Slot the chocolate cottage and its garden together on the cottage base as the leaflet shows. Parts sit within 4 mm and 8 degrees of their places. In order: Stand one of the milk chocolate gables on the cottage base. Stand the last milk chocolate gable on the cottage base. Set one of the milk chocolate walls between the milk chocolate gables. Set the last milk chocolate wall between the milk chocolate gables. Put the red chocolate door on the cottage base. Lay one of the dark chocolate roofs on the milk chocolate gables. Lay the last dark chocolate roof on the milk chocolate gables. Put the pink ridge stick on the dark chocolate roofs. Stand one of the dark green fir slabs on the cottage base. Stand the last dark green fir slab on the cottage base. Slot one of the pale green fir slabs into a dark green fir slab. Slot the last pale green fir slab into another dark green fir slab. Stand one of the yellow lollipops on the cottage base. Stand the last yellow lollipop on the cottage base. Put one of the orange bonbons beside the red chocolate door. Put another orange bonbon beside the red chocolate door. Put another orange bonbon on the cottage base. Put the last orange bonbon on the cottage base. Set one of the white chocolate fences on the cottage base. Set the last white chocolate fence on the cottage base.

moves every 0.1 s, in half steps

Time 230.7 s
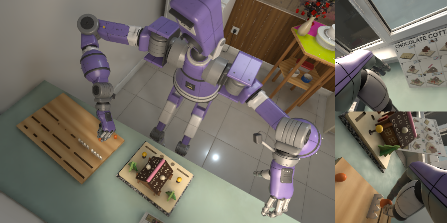C555 R461737369459582460570500429003t515534624i516559626m507545563r490542556e439668469 L598667296500600500497500600096t515512623i521394624m504394625r487393622e647669346

R564448441501468497500
R571462436501466497500
R581468439501468497500
R585474450501472497500
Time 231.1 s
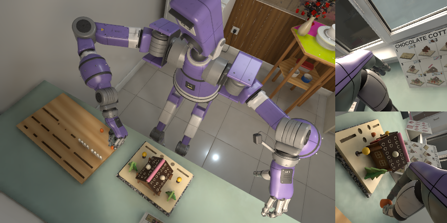C555 R477729356471583452585500448003t515534624i516559626m507545563r490542556e438660452 L598667296500600500497500600096t515512623i521394624m504394625r487393622e647669346

R592474462501476497500e509474423
R598474475499480498500e512482430
R602474486499484498500e511498442
R602480497501490497500e510512446
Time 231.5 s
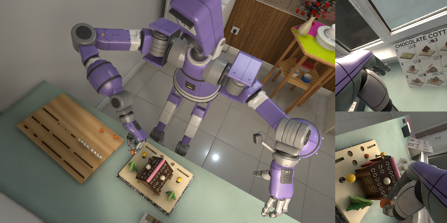C555 R499724351479584449592499460003t515534624i516559626m507545563r490542556e440657437 L598667296500600500497500600096t515512623i521394624m504394625r487393622e647669346

R601486504500494500500e516520439
R605500509500496500500e516532435
R593530511499496498500e520552438
R579558509
